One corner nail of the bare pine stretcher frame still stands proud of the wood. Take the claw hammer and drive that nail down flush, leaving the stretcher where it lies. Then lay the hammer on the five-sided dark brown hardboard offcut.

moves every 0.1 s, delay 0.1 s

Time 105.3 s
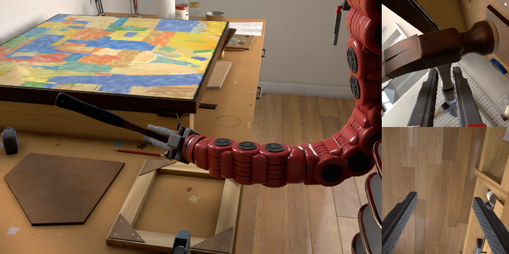C528 R624604577500600500402500518080e647531533 L471637497426511566464577447020e571628446

L457515490478505503500
L459514490478505503500
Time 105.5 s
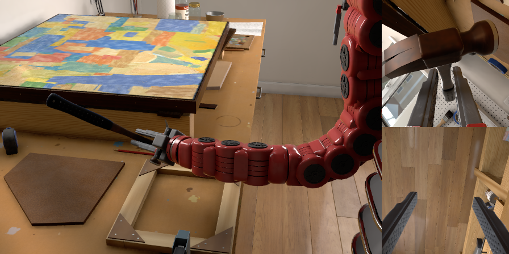C528 R624604577500600500402500518080e647531533 L463640496428519567460568438020e561626442

L460515490478505503500
L463516489478505503500
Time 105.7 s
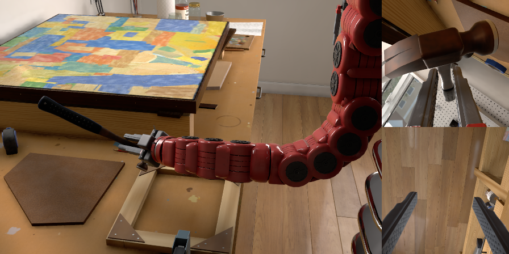C528 R624604577500600500402500518080e647531533 L455643495430527566457558431020e552624440

L463514489478505504500
L465515489478505504500
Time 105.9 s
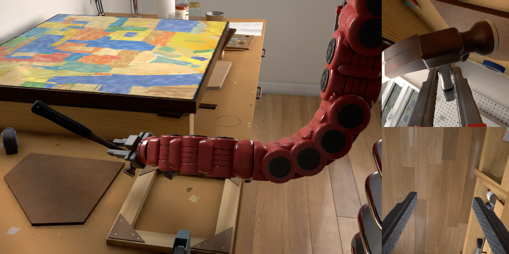C528 R624604577500600500402500518080e647531533 L447648493433537564453545425020e540619439

L467514489478505504500
L467515488478504504500
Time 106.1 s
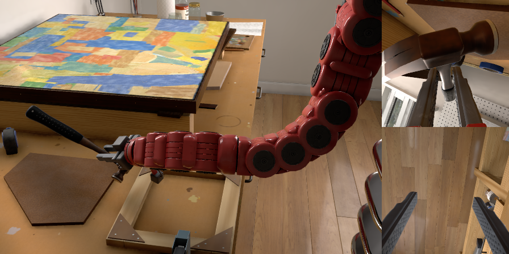C528 R624604577500600500402500518080e647531533 L440651491434544561449534421020e532616440

L469515489478504504500
L474517491478505504500
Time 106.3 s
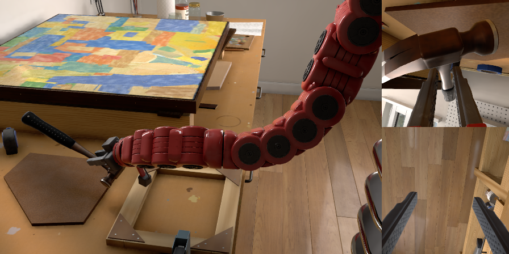C528 R624604577500600500402500518080e647531533 L436653490435549558446525419020e529615441

L476517492478505504500
L479517493478505504500
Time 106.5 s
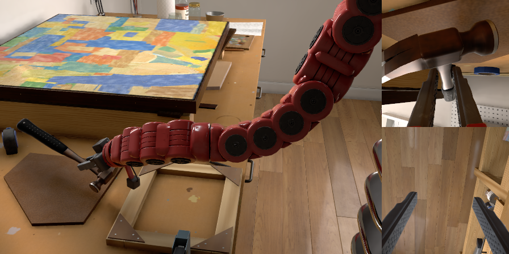C528 R624604577500600500402500518080e647531533 L430658489437557552442510419020e521611445

L479517491478504504500
L482518490479504504500
